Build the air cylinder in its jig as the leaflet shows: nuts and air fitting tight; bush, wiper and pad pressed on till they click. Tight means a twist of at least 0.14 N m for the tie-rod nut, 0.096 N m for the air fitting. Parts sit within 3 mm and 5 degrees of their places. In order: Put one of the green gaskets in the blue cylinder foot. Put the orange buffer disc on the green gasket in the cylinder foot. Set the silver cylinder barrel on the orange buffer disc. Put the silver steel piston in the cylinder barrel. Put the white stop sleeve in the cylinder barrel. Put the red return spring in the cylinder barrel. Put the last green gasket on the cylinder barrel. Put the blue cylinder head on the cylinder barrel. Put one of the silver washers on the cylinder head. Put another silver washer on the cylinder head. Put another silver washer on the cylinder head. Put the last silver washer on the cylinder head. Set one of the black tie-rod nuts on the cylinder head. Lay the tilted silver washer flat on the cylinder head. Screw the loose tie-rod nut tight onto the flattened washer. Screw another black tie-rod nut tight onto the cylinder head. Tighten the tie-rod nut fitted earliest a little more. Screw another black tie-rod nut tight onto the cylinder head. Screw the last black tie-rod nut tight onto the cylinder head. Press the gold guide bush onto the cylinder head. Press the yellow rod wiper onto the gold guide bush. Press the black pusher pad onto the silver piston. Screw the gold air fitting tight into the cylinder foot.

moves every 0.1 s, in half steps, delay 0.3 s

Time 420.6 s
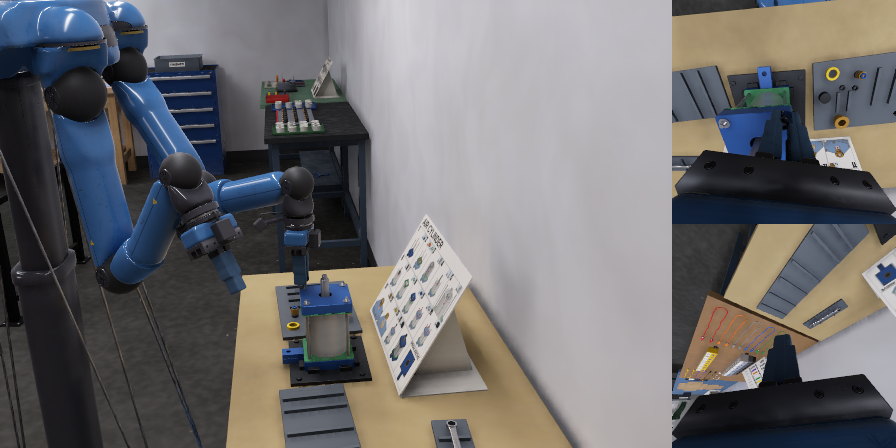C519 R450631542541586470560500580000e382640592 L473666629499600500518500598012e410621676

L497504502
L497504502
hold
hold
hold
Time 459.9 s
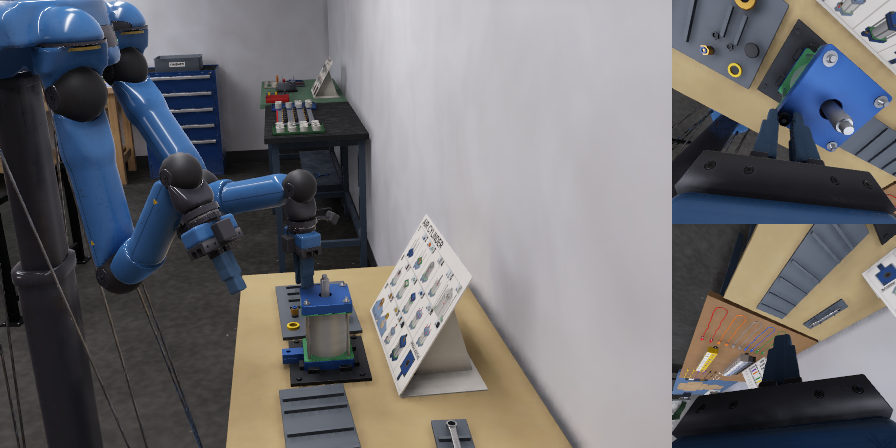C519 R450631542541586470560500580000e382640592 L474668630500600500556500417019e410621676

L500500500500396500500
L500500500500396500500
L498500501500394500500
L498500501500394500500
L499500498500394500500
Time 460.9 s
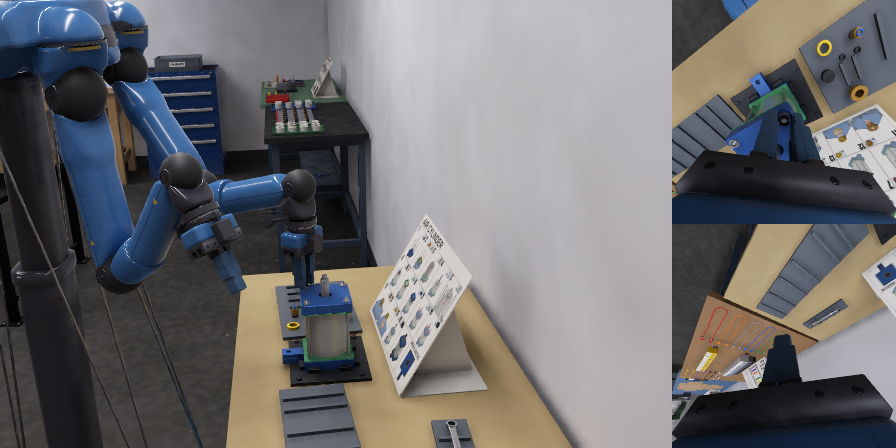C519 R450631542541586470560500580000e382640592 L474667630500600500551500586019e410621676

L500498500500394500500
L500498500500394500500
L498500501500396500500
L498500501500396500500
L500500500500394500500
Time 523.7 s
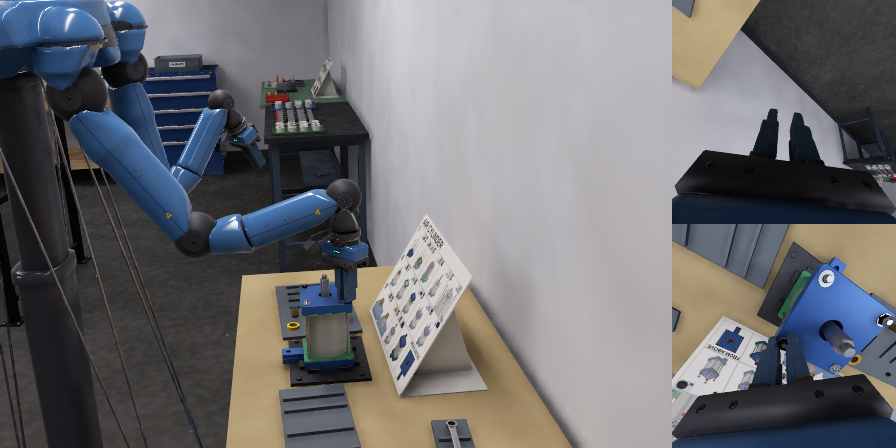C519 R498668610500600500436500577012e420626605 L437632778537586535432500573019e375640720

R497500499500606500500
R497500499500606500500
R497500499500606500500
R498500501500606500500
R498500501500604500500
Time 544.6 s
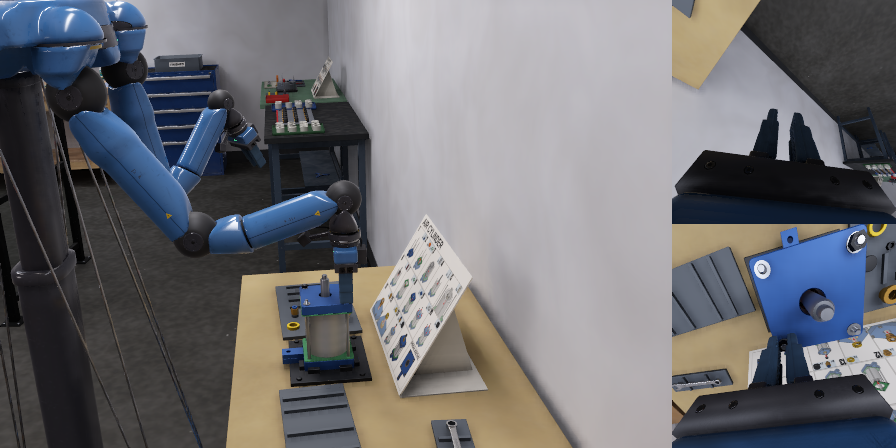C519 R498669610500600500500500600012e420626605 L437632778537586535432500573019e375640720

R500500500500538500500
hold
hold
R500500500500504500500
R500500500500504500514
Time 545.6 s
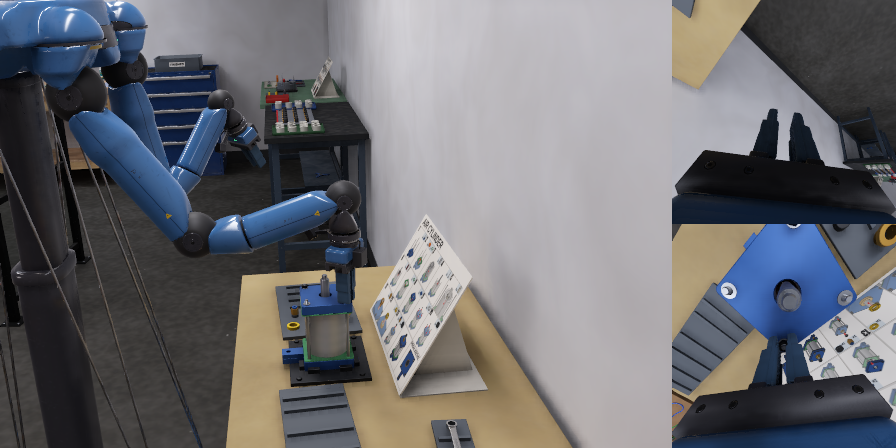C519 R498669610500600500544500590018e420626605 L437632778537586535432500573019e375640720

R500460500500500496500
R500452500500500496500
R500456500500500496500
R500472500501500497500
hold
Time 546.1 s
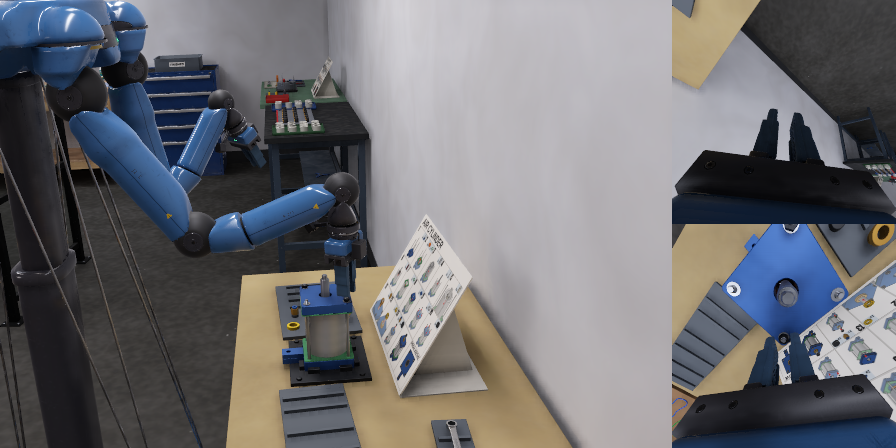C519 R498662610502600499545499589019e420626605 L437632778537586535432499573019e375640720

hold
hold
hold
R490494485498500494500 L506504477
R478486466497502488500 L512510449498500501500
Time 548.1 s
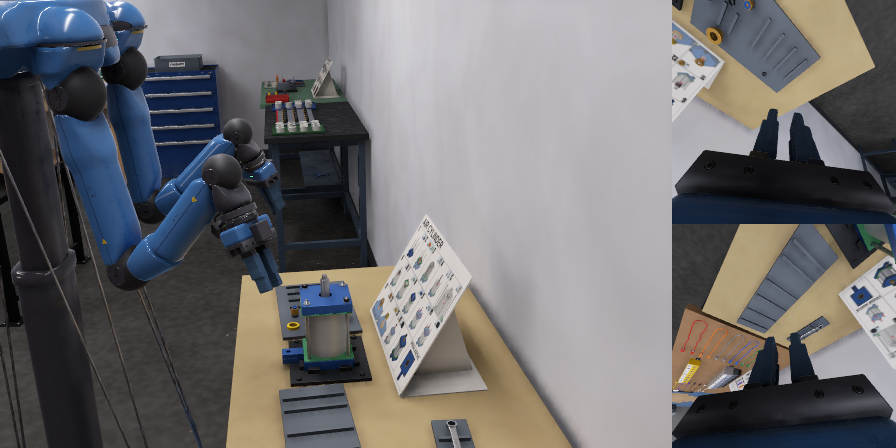C519 R460637555537589473558500582019e385640595 L456647705536592516436511576019e372641708

R469484460 L527520394485504510500
R484492479497500499500 L527520394488504510500
L527520394490504514500
L525520395489502517500
L525520395492502517500
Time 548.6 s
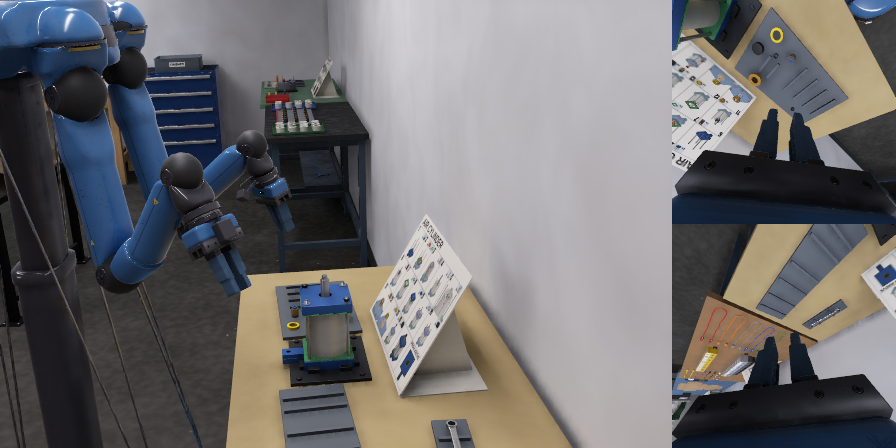C519 R450631542541586469560500580019e382640593 L463652679530595505437516576019e382639703

L523520397496502519500
L523518397496502519500
L525518398496502517500
L524518405498502516500
L520512425500500514500
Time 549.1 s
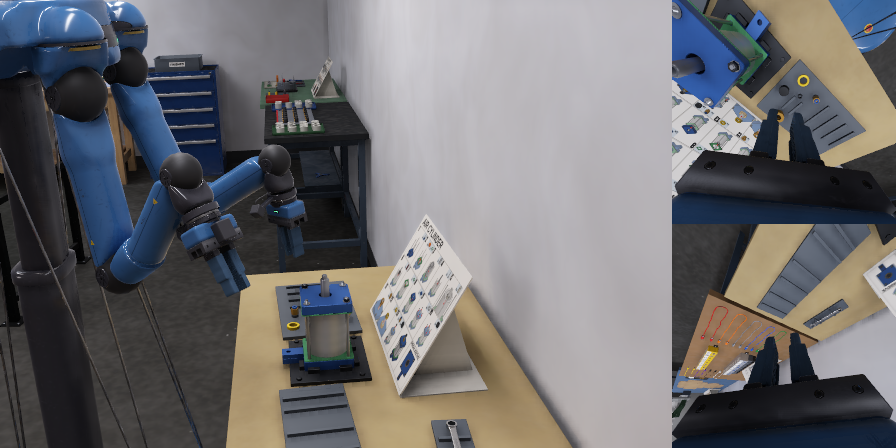C519 R450632542541586469559501581019e382640593 L469658650513599499437509577019e397633690

L513508446503500512500
L507502474502500506500
L503498493499500503500
hold
hold
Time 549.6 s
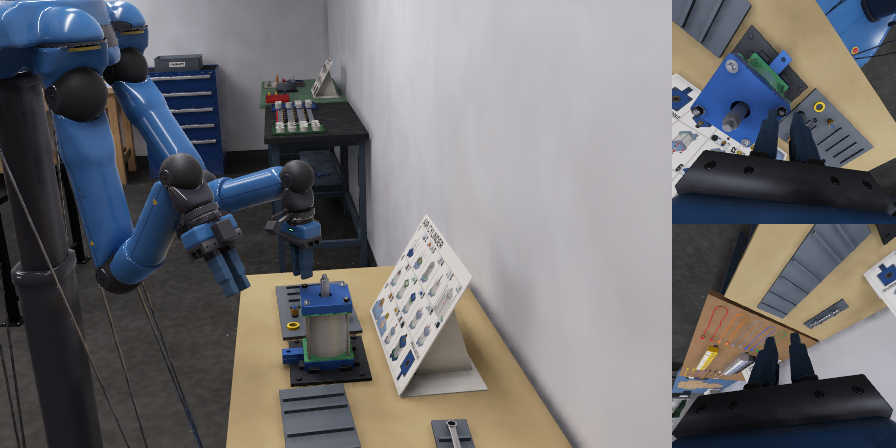C519 R450632542541586469559501580019e382640593 L474662630500600501437499577019e410621676

hold
hold
L499500498
L499500498
R500500500
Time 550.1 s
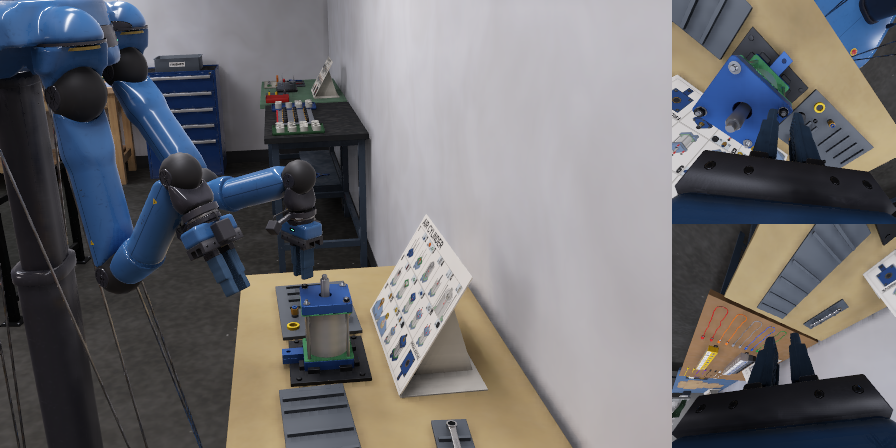C519 R450632542541586469559501581019e382640593 L474662630499600500437499577019e411620675

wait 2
L501514502
L502530503499500498500
L502530503
L501522502
L501512502
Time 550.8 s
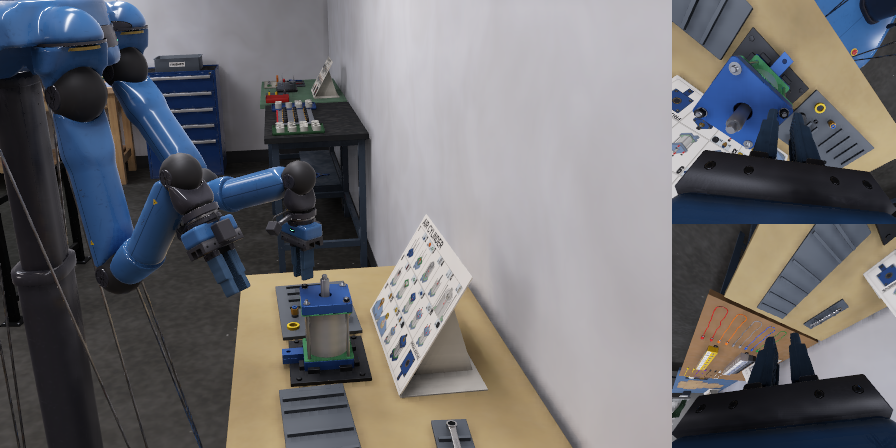C519 R450632542541586469559501581019e382640593 L474663629499600500437499577019e411620675

hold
hold
hold
L499500498500500500481
hold
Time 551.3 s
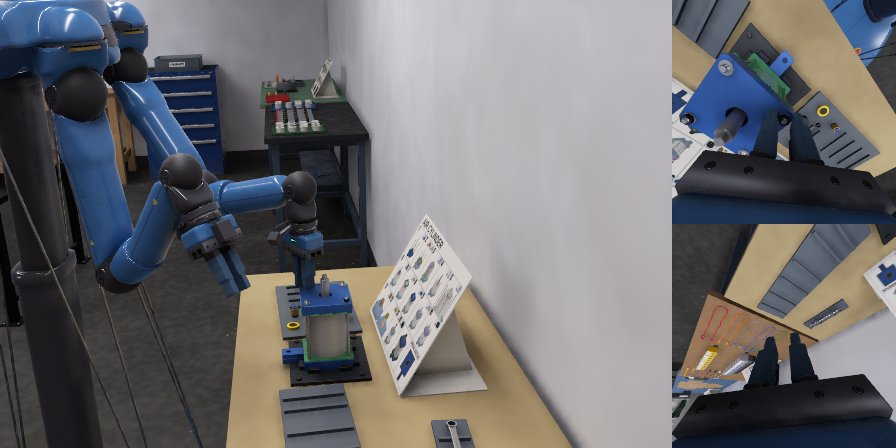C519 R450632542541586469559501581019e382640593 L474669630500600500437500577019e410621676

hold
hold
hold
hold
L500498500500512500500
L500498500500536500500
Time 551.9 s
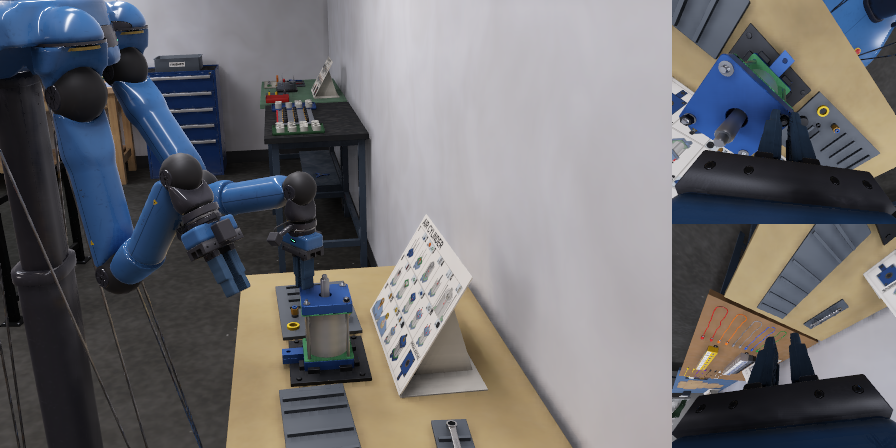C519 R450632542541586469559501581019e382640593 L474669630500600500436500577012e410621676

L500498500500552500500
L500498500500558500500
L500498500500544500500
L500498500500522500500
hold
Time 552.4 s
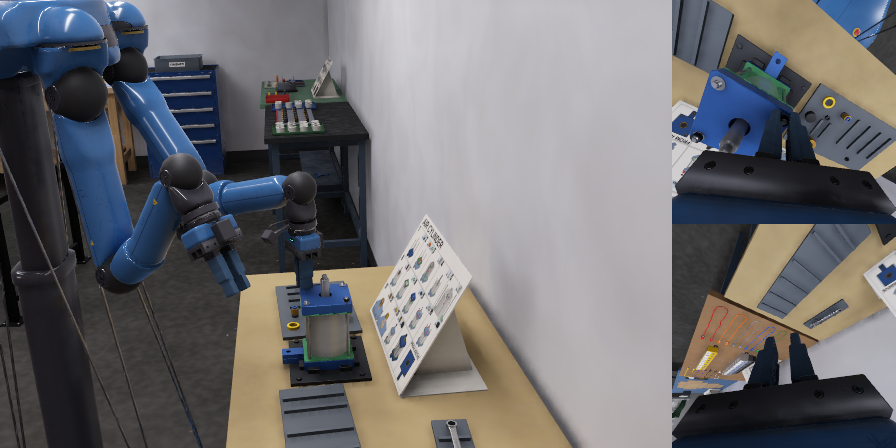C519 R450632542541586469559501581019e382640593 L474669630500600500461500592012e410621676

hold
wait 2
L500498500499500498500
L500496500
hold
hold
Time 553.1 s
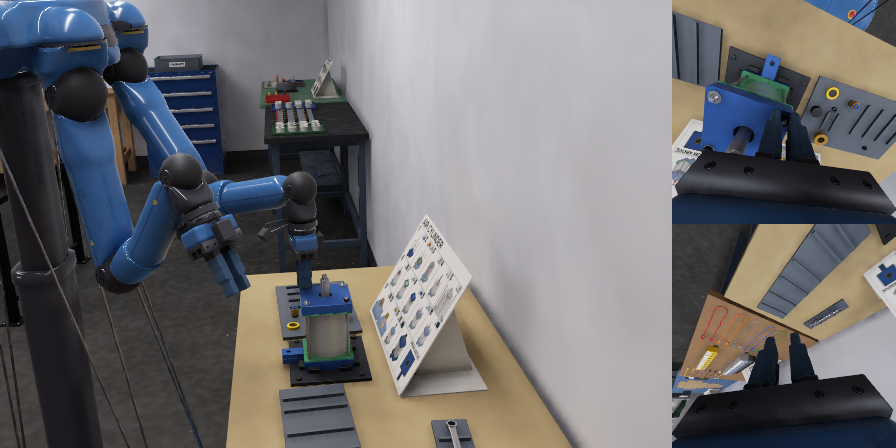C519 R450632542541586469559501581019e382640593 L474669630500600500475500597012e410621676

L500496500500540500500
L500496500500582500500
L500496500500596500500
L500496500500590500500
L500496500500558500500
hold
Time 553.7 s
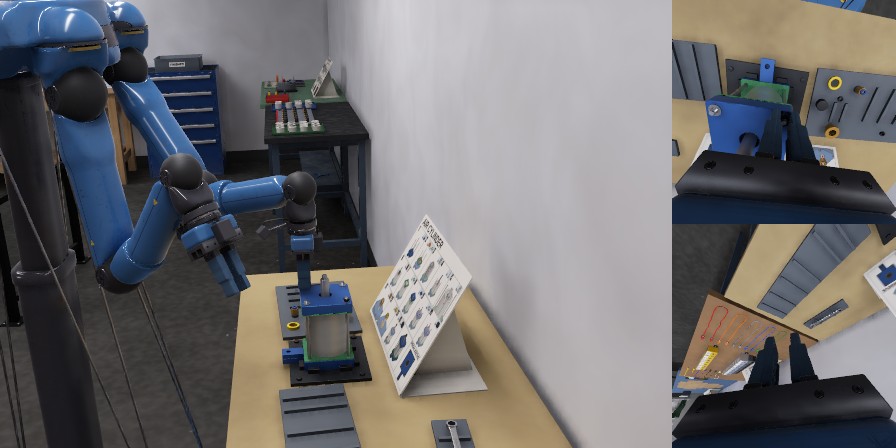C519 R450632542541586469559501581019e382640593 L474669630500600500513500599012e410621676

hold
hold
hold
hold
hold
L500494500
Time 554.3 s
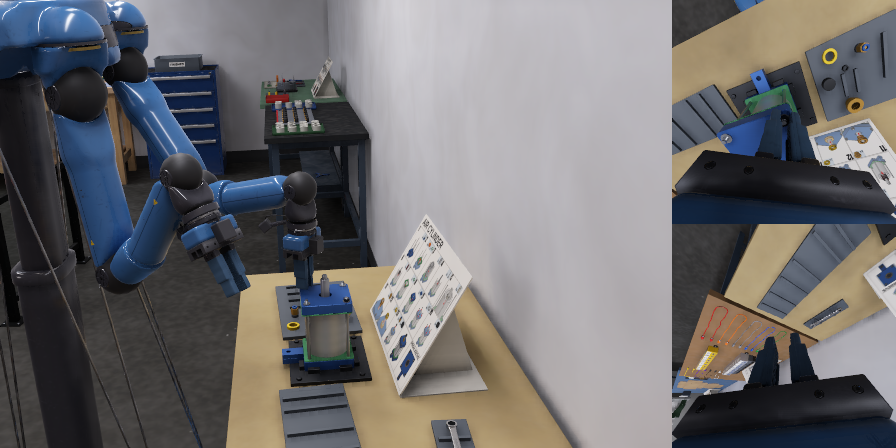C519 R450632542541586469559501581019e382640593 L474669630500600500545500589012e410621676

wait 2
L500494500499528498500
L500494500499556498500
L500494500500566500500
L500494500502562499500
L500494500501540497500
L500494500499518498500
hold
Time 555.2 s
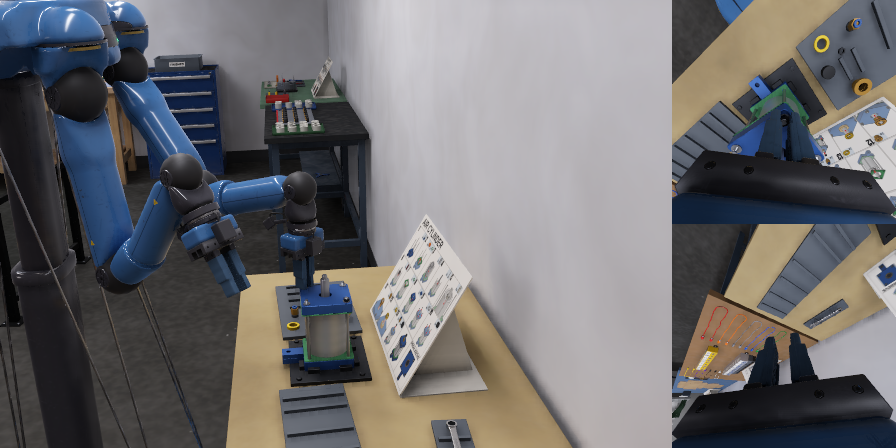C519 R450632542541586469559501581019e382640593 L474669630500600500575500567012e410621676

hold
L498494501500530500500
L498494501500556500500
L498494501502566499500
L498496501502562499500
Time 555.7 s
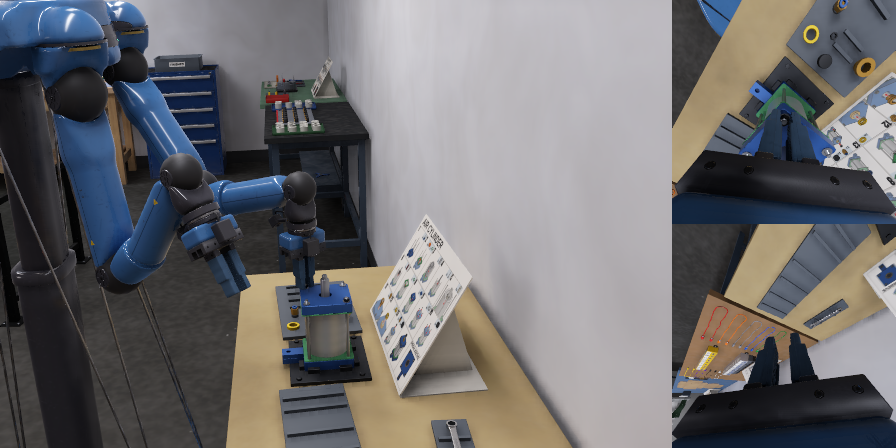C519 R450632542541586469559501581019e382640593 L474669630500600500583500555013e410621676

L498496501500540500500
hold
hold
hold
L500496500502500499515
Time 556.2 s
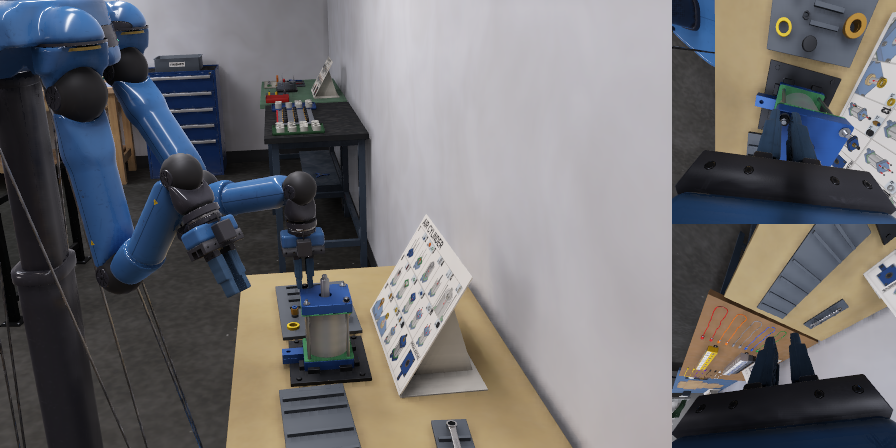C519 R450632542541586469559501581019e382640593 L474669630500600500599500513013e410621676

L500496500502500499506
hold
hold
hold
hold
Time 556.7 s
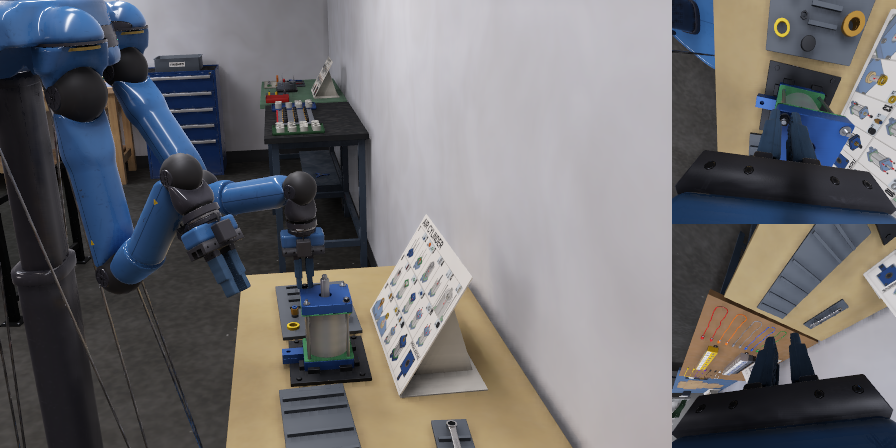C519 R450632542541586469559501581019e382640593 L475668630500600500599500512019e410621676

L498490501
L498468501
L498454501
L500452500
L500464500
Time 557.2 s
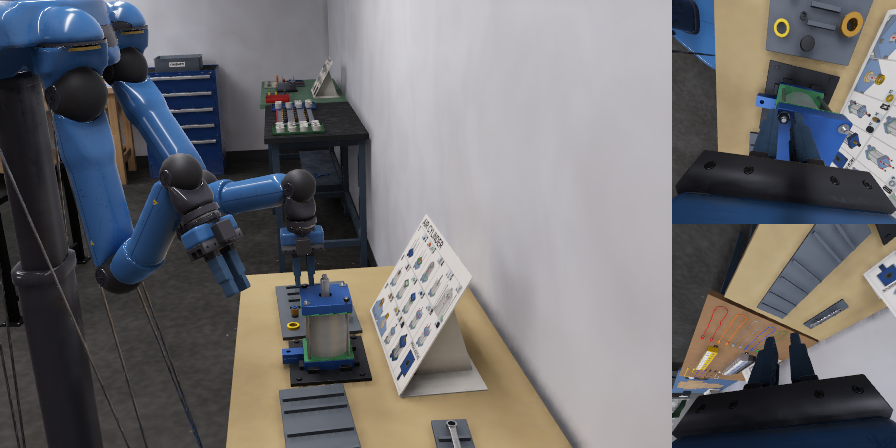C519 R450632542541586469559501581019e382640593 L474666630500600500599500512019e410621676

L500484500
hold
L500500500
R500498500
hold
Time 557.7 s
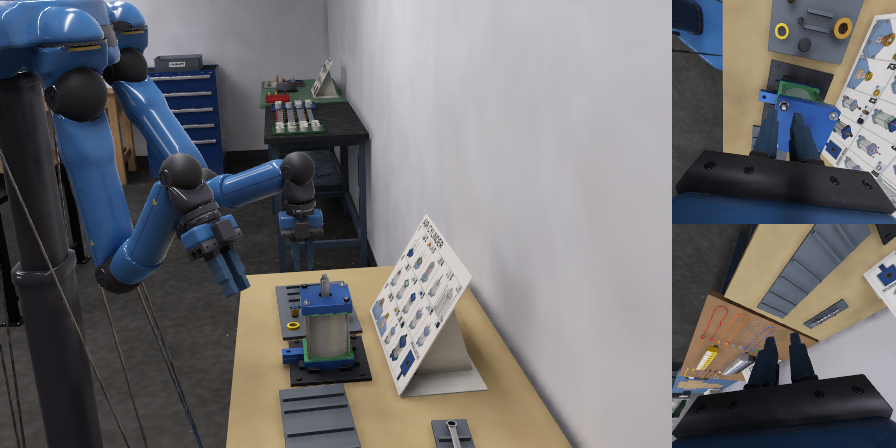C519 R450632542541586469559501581019e382640593 L474658630501600500599499512019e411620675

hold
L498502501
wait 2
L500500500
hold
L499500503500498500500
L499502513500486500500
L497508525498470501500
L497524543498452501500
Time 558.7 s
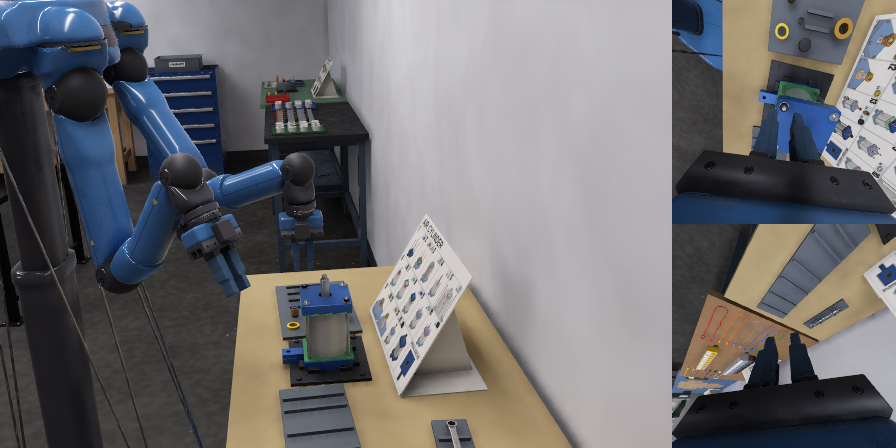C519 R450632542541586469559501581019e382640593 L474658630500600500599499512019e411620675

L498544559500440500500
L495556563500432500500
L494558561500430500504
L495558558500430500500
L497560557500428500500
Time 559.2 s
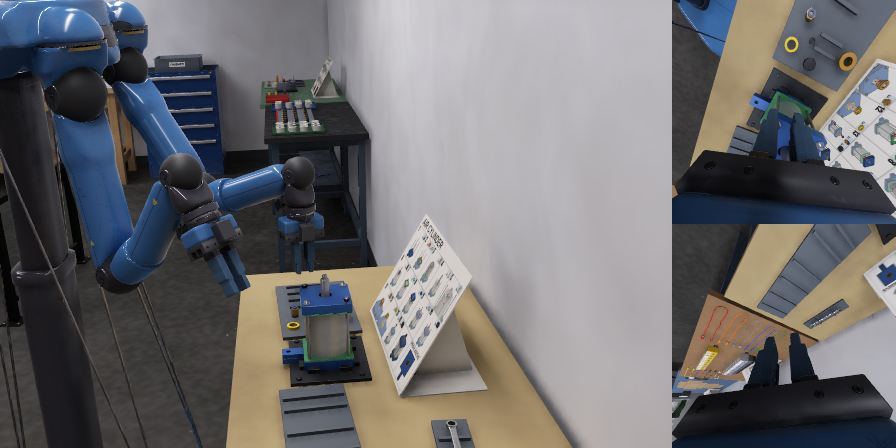C519 R450632542541586469559501581019e382640593 L474664639500600500590500545019e408624681

L495564555500428500497
L495566555500430500500
L495568555500432500500
L496566553500434500500
L497556540502448499500
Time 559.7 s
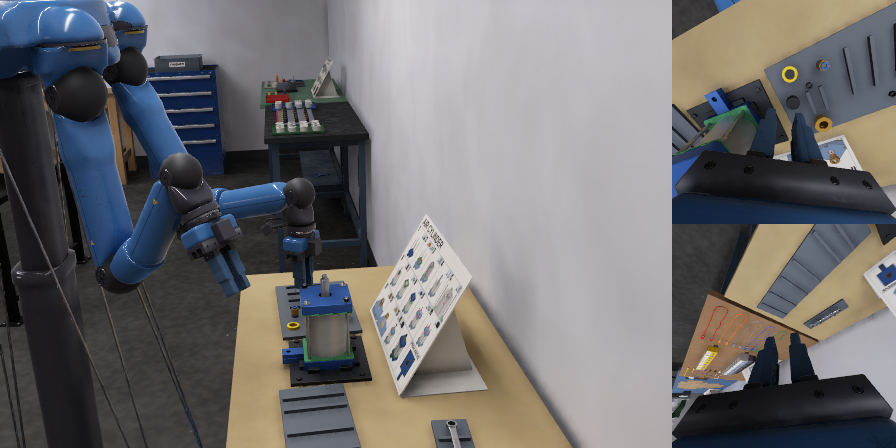C519 R450632542541586469559501581019e382640593 L472683657500600500535500594023e400632692

L498542523502464499500
L499522510500482500500
L499506503
hold
hold
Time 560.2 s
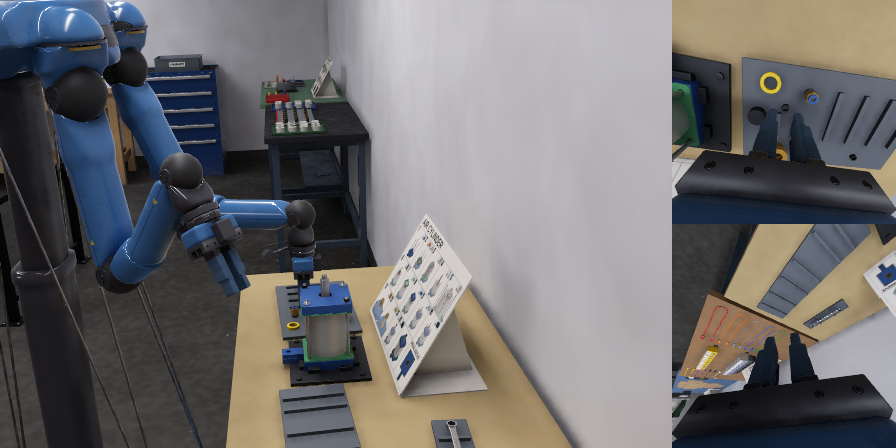C519 R450632542541586469559501581019e382640593 L471698667500600500487500599020e397634696

L499514498499490498500
L496530498499482498500
L496540498500478500500
L497542499500480500500
L499536498500488500500
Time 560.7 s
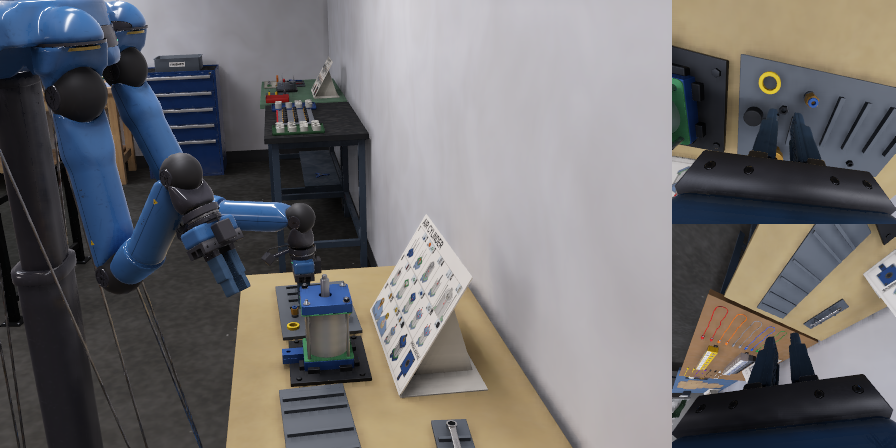C519 R450632542541586469559501581019e382640593 L471700667500600500481500598020e397634697

L499528498
L500514500
L498504501
hold
R500500500 L498500501500500500480
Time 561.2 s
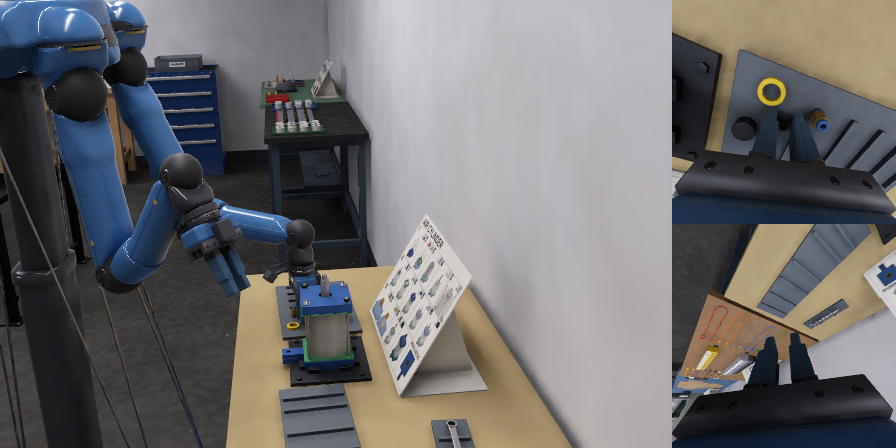C519 R450632542541586469559501581019e382640593 L471710667500600500470500595020e398633696

hold
hold
hold
hold
hold
hold
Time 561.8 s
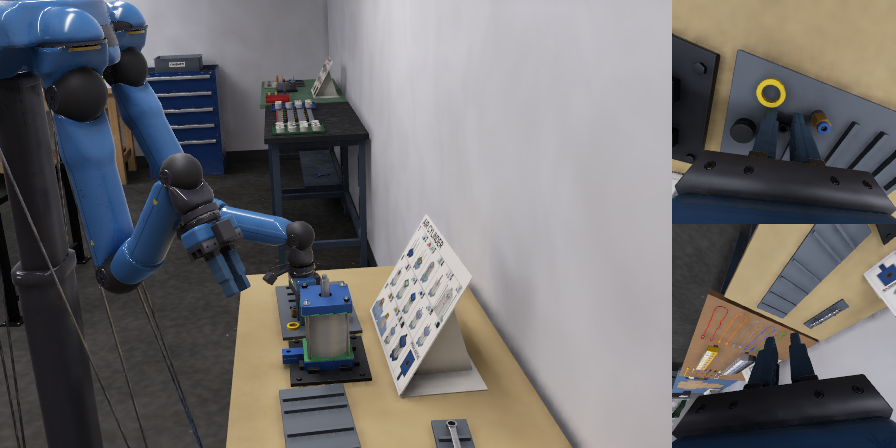C519 R450632542541586469559501581019e382640593 L471710667500600500470500595014e398633696

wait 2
L500478500
L499456498
L498452497
L493456490
L481452471
L470446453500498500500
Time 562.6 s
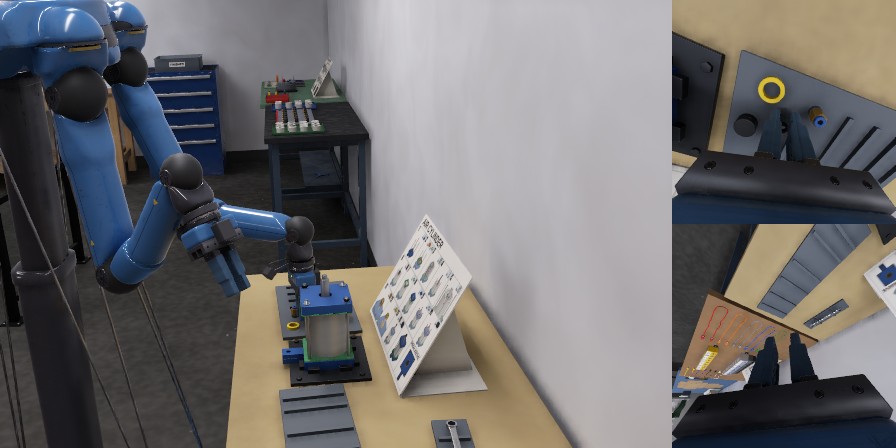C519 R450632542541586469559501581019e382640593 L471705667500600500470500595013e397634696

L466440436
L468436425
L475436421
L483438418501498502500
L493438416
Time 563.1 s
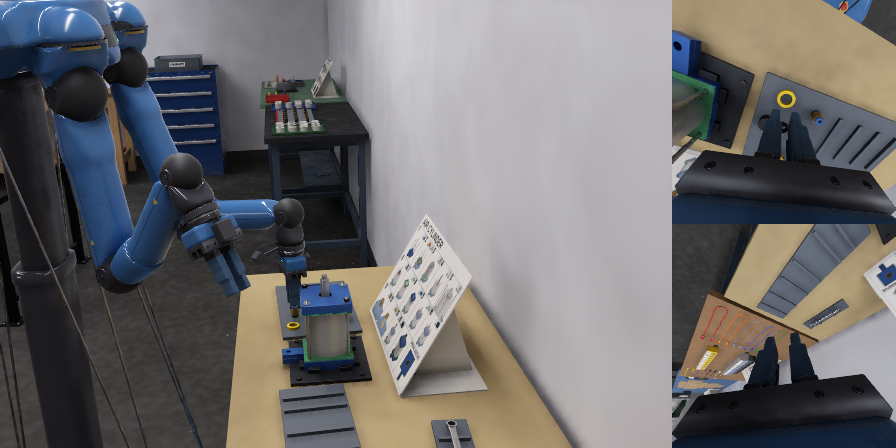C519 R450632542541586469559501581019e382640593 L465691657501600500469500595013e393635694

L500440416
L511442414498498501500
L519444411
L530450414
L538458418499498498500
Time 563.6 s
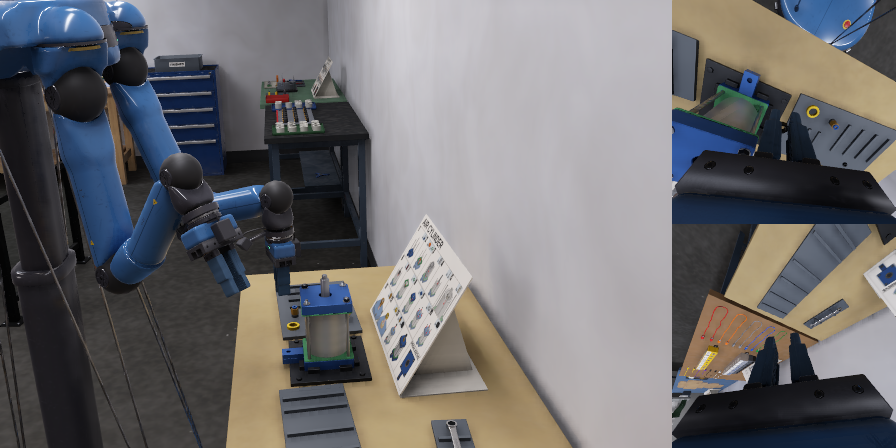C519 R450632542541586469559501580019e382640593 L461672632500600501468500595013e401627679

L539474432
L536492448
L525508469
L514516484
L506512494
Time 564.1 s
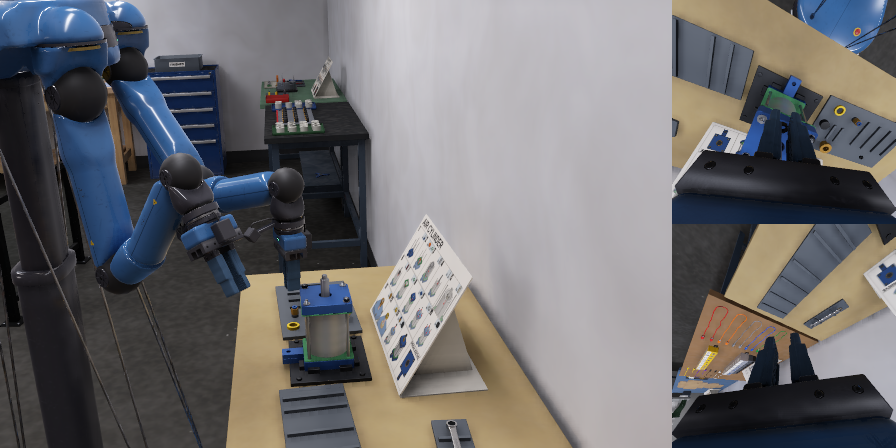C519 R450632542541586469559501580019e382640593 L471662611500600501467500594013e413611663

hold
hold
hold
hold
L501504502
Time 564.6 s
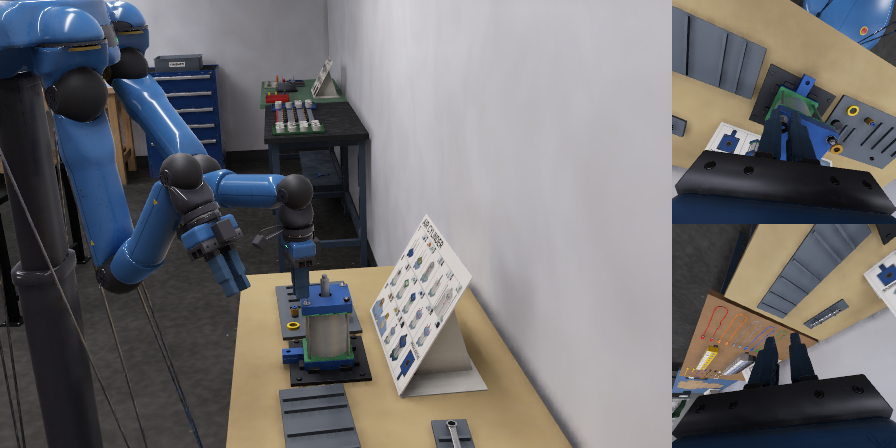C519 R450632542541586469559501581019e382640593 L473664607501600500467500594013e415608662

L501510502
L500512500
L500508500
L500506500
L500508500
L498508501
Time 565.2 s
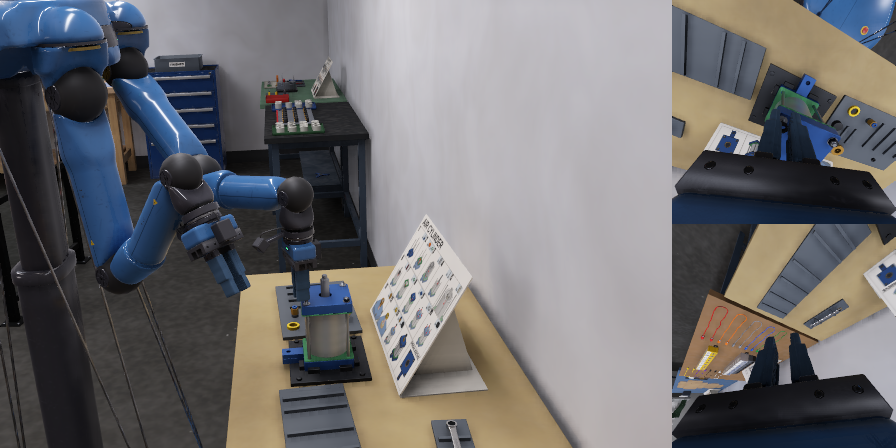C519 R450632542541586469559501581019e382640593 L474666607501600500467500594013e415608662

L498504501
hold
hold
hold
L499502503500506500500
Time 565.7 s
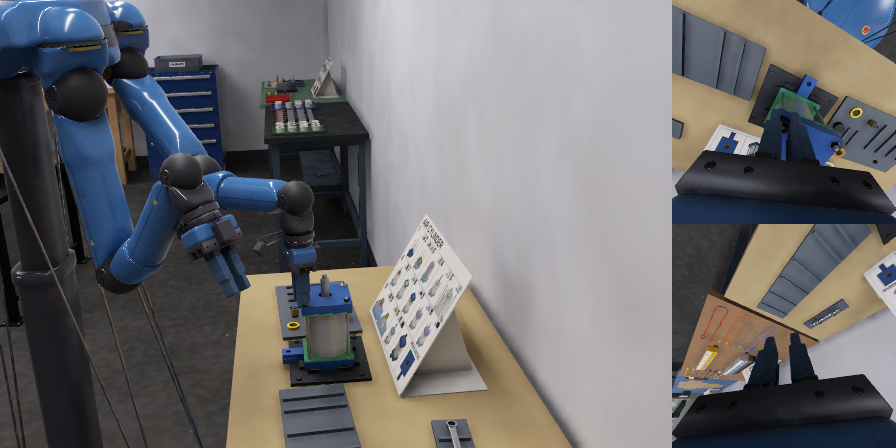C519 R450632542541586469559501581019e382640593 L474668607501600500467500594012e415609662

L499502506500542500500
L498502508500580500500
L499502510500598500500
L501502509500602500500
L504502509502600499500
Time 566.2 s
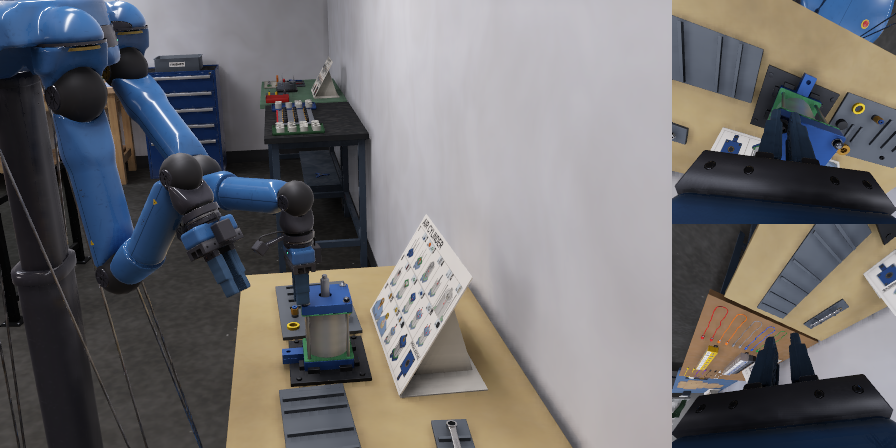C519 R450632542541586469559501581019e382640593 L473668608501600499488501599012e414609663

L504502509500600500500
L505502508501600502500
L506502506502600499500
L508502505500602500500
L507502503500602500500
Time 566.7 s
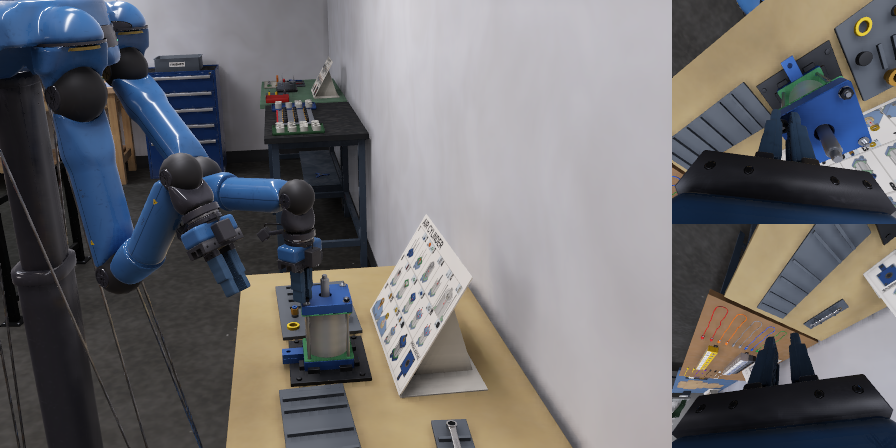C519 R450632542541586469559501581019e382640593 L474668610500600499575501567012e415610664

L508502502502600499500
L507502500502600499500
L506502498500600500500
L505502497500602500500
L504502495500602500500
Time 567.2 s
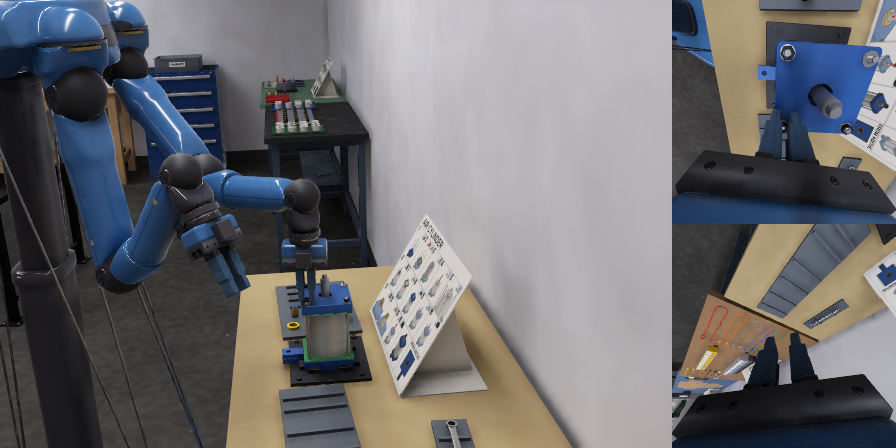C519 R450632542541586469559501581019e382640593 L477668611499600499597501477012e417608663

L504502495500600500500
L503502493499600498500
L500502493499602498500
L498502494500602500500
L498502494500594500500
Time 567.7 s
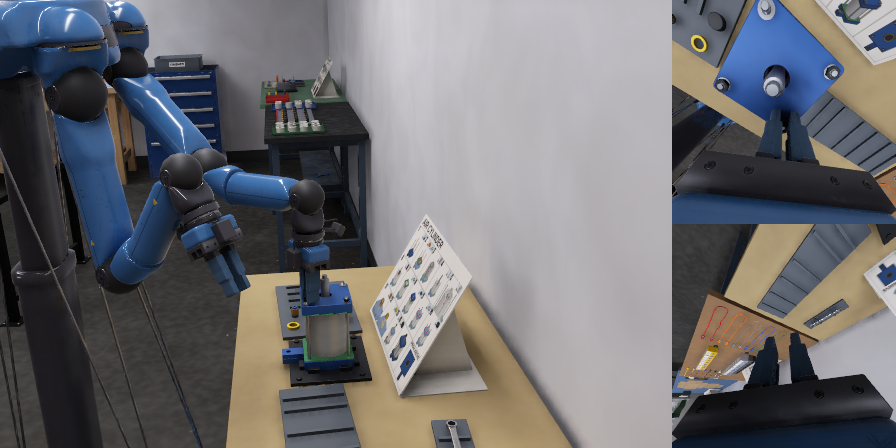C519 R450632542541586469559501581019e382640593 L478668609499600500545501411012e419604662

L498502497500558500500
hold
hold
hold
L499500503
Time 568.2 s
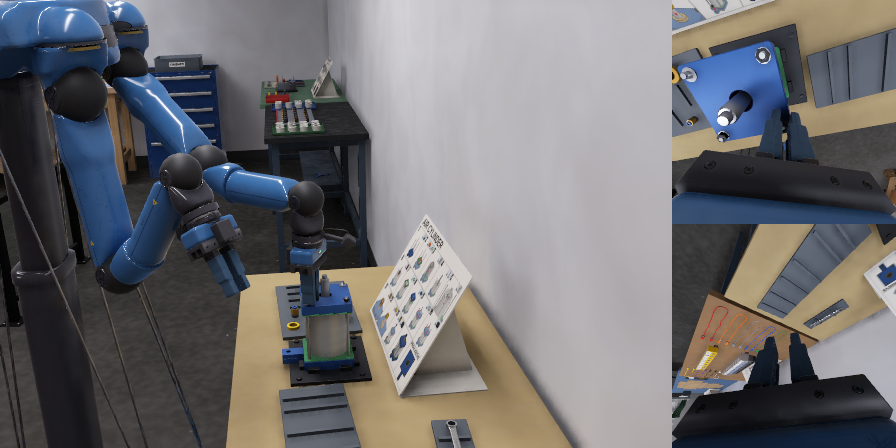C519 R450632542541586469559501581019e382640593 L478668607500600501464501407012e419602660

L499496503
hold
hold
hold
L498498501
L498500501500500500514
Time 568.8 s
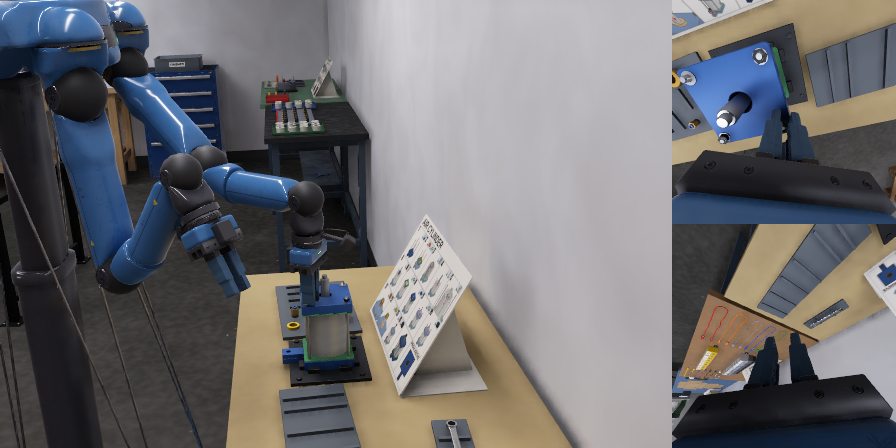C519 R450632542541586469559501581019e382640593 L478668607500600501464501407012e419603660

L499500503500500500507
hold
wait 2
L499500498
L497500499
L491498504
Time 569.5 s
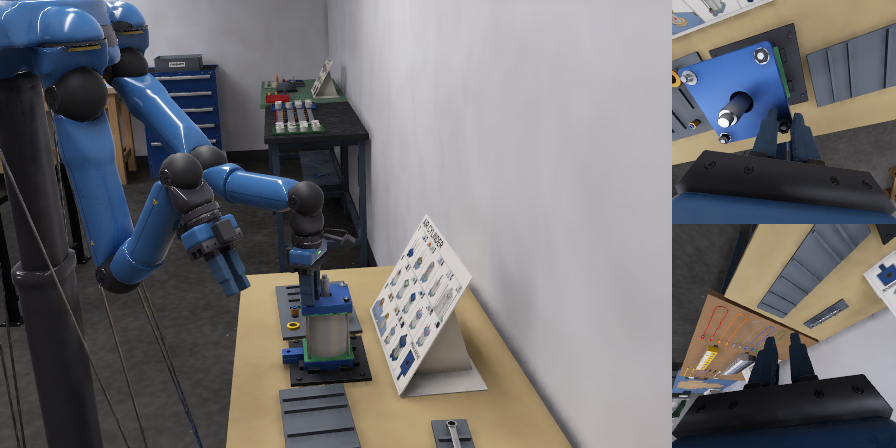C519 R450632542541586469559501581019e382640593 L478668608500600501464501407019e419603660

L483496506498492501500
L486496504497456499500
L495498503500418500500
L500498500500402500500
L502500499500398500500
